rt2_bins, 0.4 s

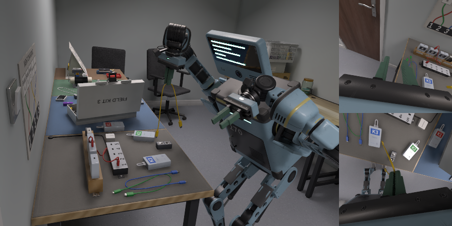R 500 -139 346, 0 -14 -99, 35 -93 13, 3. L 527 236 311, 87 -1 -50, -1 -100 0, 30. Base. Camera 1107 817 630, -52 -78 -35, -85 52 9

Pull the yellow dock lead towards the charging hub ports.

0 93 180 109 149 130 221 255 128 128 128 128 128 128 185 128 128 128
